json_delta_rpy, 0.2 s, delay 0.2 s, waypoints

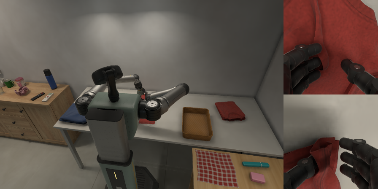R 353 13 33, 1 58 -81, -6 81 58, 28, tips 0 -24 145, 23 21 147, 0 22 146, -23 21 147. L 686 -52 39, 28 -15 -95, 65 -70 30, 30, tips 0 25 145, 23 -22 147, 0 -23 147, -23 -22 147. Base. Camera -712 -354 1108, 79 18 -58, 18 -98 -7

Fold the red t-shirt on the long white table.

{"right": {"position": {"x": -0.3, "y": -4.5, "z": 1.1}, "grip": 0.24, "thumb": {"thumb_x": 0.0, "thumb_y": -0.6, "thumb_z": -0.6}, "index": {"index_x": 0.0, "index_y": 0.9, "index_z": 0.0}, "middle": {"middle_x": 0.0, "middle_y": 1.1, "middle_z": -0.6}, "ring": {"ring_x": 0.0, "ring_y": 1.6, "ring_z": 0.2}}, "left": {"position": {"x": 0.1, "y": -1.3, "z": 3.4}, "rotation": {"roll": 0.1, "pitch": 0.0, "yaw": -0.1}, "thumb": {"thumb_x": 0.0, "thumb_y": 0.8, "thumb_z": 0.0}, "index": {"index_x": 0.0, "index_y": -0.2, "index_z": -0.1}, "middle": {"middle_x": 0.0, "middle_y": -1.2, "middle_z": 0.1}}, "base": {"forward": -0.1, "left": -0.4, "turn_left": 0.0}}
